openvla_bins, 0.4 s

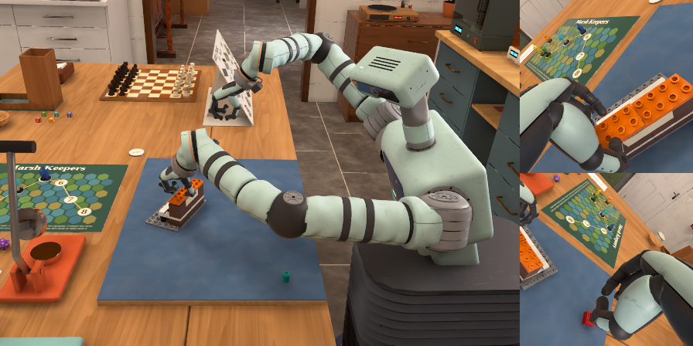R -96 -143 1327, -3 87 49, -99 -10 12, 0, tips 15 31 90, 15 48 92, 5 36 62. L -205 56 1250, 14 76 63, 94 11 -33, 21, tips 13 -15 91, 14 -60 92, 5 -38 53. Base. Camera 775, 3 -87 -50

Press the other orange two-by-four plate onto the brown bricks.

128 128 128 128 128 128 0 128 128 128 128 128 128 128 128 128 128 127 128 128 128 128 76 128 129 127 127 125 127 128 128 134 128 128 128
